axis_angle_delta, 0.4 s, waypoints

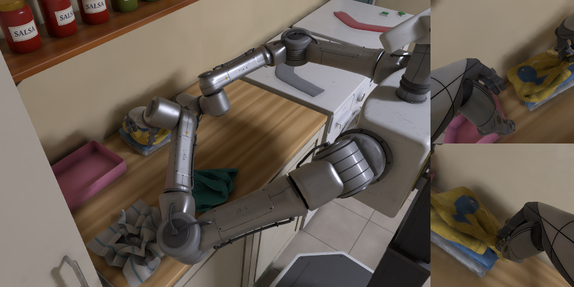R 748 132 76, 40 2 -92, 91 4 40, 0, tips 19 54 130, 25 63 136, 6 60 135, -11 55 132. L 701 315 143, 21 -2 -98, -97 9 -21, 59, tips 12 -13 134, 25 -89 135, 6 -89 135, -11 -90 131. Base. Camera -80 836 915, 50 -55 -67, -75 -67 0

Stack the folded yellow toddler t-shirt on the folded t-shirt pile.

right position: -1.2 -0.1 -0.4; rotation: 0.02 0.01 -1.00 2.8; thumb: 0.3 2.5 -1.5; index: -0.4 -2.4 -1.1; middle: 0.0 -1.0 -0.5; ring: 0.0 0.0 0.0
left position: 0.0 0.0 0.0; gripper: 6.0; thumb: 0.0 0.0 0.0; index: 0.0 0.1 0.0; middle: 0.0 0.0 0.0; ring: 0.0 -0.1 0.0
base: 0.0 0.0 0.0
